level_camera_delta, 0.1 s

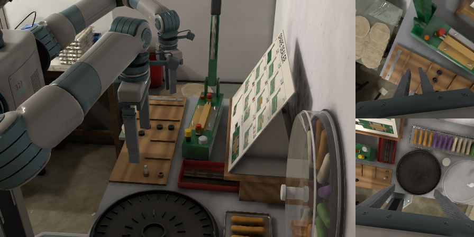R -106 578 831, 0 100 0, -10 0 -99, 128. L -49 762 1426, 1 100 0, 45 0 -89, 26. Base. Camera 870, -2 53 85, 100 3 0

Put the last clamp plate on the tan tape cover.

R500500500 L481501549500523501500
